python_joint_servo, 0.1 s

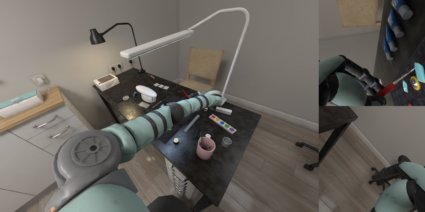R joints 24 16 1 134 67 -143 71, 446 -231 137, 0 0 -100, 100 0 0, 81, tips 13 -10 103, 18 89 104, 3 90 105. L joints 74 23 -49 29 26 -95 68, 686 374 86, -26 72 -64, -90 -42 -11, 5, tips 13 -29 105, 20 -45 106, 6 -48 106. Torso joints 208. Base. Head 46 35. Camera 143 63 587, 46 59 -66, 71 -69 -12
right.servo_j([0.425, 0.271, 0.019, 2.338, 1.173, -2.489, 1.237])
right.gripper.move(0.081)
right.move_thumb(0.013, -0.010, 0.103)
right.move_index(0.018, 0.089, 0.104)
right.move_middle(0.003, 0.090, 0.105)
left.servo_j([1.288, 0.407, -0.859, 0.498, 0.459, -1.656, 1.189])
left.gripper.move(0.005)
left.move_thumb(0.013, -0.029, 0.105)
left.move_index(0.020, -0.045, 0.106)
left.move_middle(0.006, -0.048, 0.106)
torso.move(0.208)
base.move(0.000, 0.000, 0.000)
head.move(0.803, 0.614)

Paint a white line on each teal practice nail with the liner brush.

left.servo_j([1.269, 0.427, -0.849, 0.547, 0.464, -1.684, 1.197])
left.gripper.move(0.000)
left.move_thumb(0.016, -0.040, 0.102)
left.move_index(0.019, -0.039, 0.104)
left.move_middle(0.005, -0.045, 0.104)
